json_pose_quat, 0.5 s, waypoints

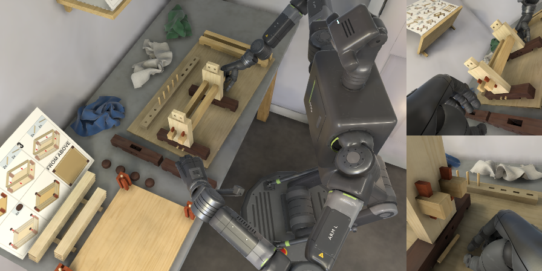R 337 -365 27, 26 55 -79, 91 -42 0, 0, tips 15 35 125, 17 54 126, 6 44 74, -10 40 66, -21 39 59. L 471 130 192, 23 -38 -90, -18 89 -42, 26, tips 15 -27 125, 21 -68 126, 4 -67 125, -12 -68 121, -27 -70 109. Base. Camera 412 679 1223, 2 -55 -83, -100 2 -3
{"right": {"position": [0.337, -0.365, 0.027], "rotation": [0.173, -0.798, -0.508, -0.273], "gripper": 0.000, "thumb": [0.015, 0.035, 0.125], "index": [0.017, 0.054, 0.126], "middle": [0.006, 0.044, 0.074], "ring": [-0.010, 0.040, 0.066], "little": [-0.021, 0.039, 0.059]}, "left": {"position": [0.471, 0.130, 0.192], "rotation": [0.095, -0.112, 0.967, -0.206], "gripper": 0.026, "thumb": [0.015, -0.027, 0.125], "index": [0.021, -0.068, 0.126], "middle": [0.004, -0.067, 0.125], "ring": [-0.012, -0.068, 0.121], "little": [-0.027, -0.070, 0.109]}, "base": [0.000, 0.000, 0.000]}

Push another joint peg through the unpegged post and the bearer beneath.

{"right": {"position": [0.347, -0.355, 0.034], "rotation": [0.222, -0.814, -0.479, -0.243], "thumb": [0.015, 0.042, 0.125], "index": [0.017, 0.050, 0.125], "middle": [0.006, 0.044, 0.075], "ring": [-0.010, 0.040, 0.067]}, "left": {"rotation": [0.094, -0.112, 0.967, -0.206], "ring": [-0.012, -0.067, 0.121], "little": [-0.028, -0.069, 0.110]}}
